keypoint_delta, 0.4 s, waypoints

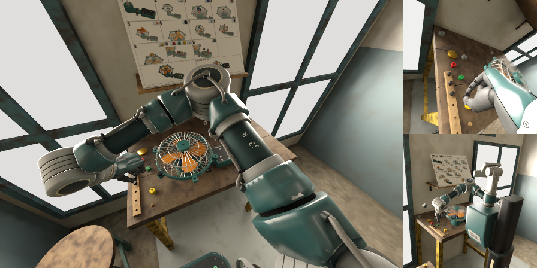R -241 414 253, 1 100 0, 29 -1 96, 1, tips 15 35 124, 16 59 125, 7 43 65, -10 41 57, -21 41 52. Base. Head -21 43. Camera 499, -1 66 75, 100 2 0

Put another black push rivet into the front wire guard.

R542432571502500504496500496t503516495i503485494m500501498r499501499l500501499 B500500500
